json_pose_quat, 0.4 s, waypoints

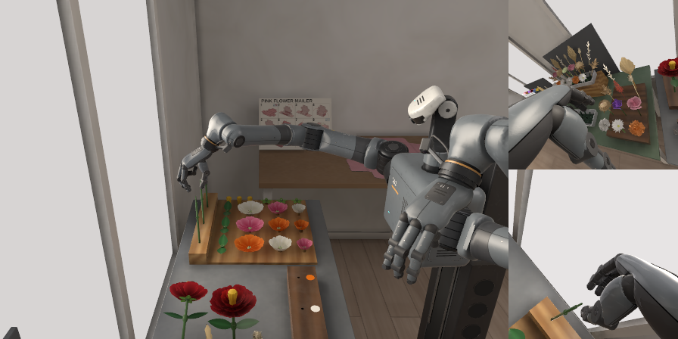R 750 -190 270, 0 0 -100, 98 22 0, 28, tips 17 24 123, 25 69 125, 6 69 125, -13 40 67. L 299 478 472, 0 0 -100, -82 -58 -1, 96, tips 17 13 122, 29 -106 123, 6 -107 125, -18 -107 121. Base. Camera 594 1067 910, -3 -91 -42, -100 4 -1
{"right": {"position": [0.750, -0.190, 0.270], "rotation": [0.001, -0.625, -0.781, 0.002], "gripper": 0.028, "thumb": [0.017, 0.024, 0.123], "index": [0.025, 0.069, 0.125], "middle": [0.006, 0.069, 0.125], "ring": [-0.013, 0.040, 0.067]}, "left": {"position": [0.299, 0.478, 0.472], "rotation": [0.003, -0.888, 0.461, -0.001], "gripper": 0.096, "thumb": [0.017, 0.013, 0.122], "index": [0.029, -0.106, 0.123], "middle": [0.006, -0.107, 0.125], "ring": [-0.018, -0.107, 0.121]}, "base": [0.000, 0.000, 0.000]}

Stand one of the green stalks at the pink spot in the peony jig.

{"right": {"position": [0.749, -0.189, 0.212], "thumb": [0.017, 0.024, 0.124]}}
